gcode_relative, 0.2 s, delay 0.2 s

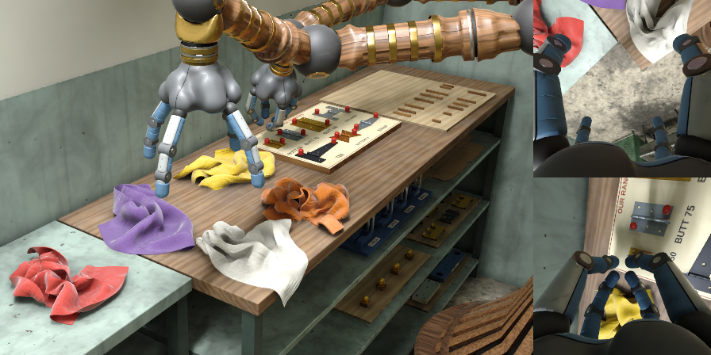R 743 160 93, 33 -28 -90, -68 59 -44, 22, tips 0 -21 178, 20 0 179, 0 21 179, -20 0 179. L 520 800 259, 0 0 -100, 0 -100 0, 195, tips 0 110 179, 110 0 179, 0 -110 179, -110 0 179. Base. Camera -95 1694 746, 43 -79 -43, -87 -49 2

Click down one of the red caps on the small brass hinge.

T1 G91 G1 X0.0 Y0.0 Z0.0 A0.0 B0.0 C0.0 S6.8
T1 M100 (thumb) 0.0 23.6 -5.1
T1 M100 (index) 3.4 2.0 5.0
T1 M100 (middle) 0.0 3.3 4.9
T1 M100 (ring) -2.2 1.5 4.1
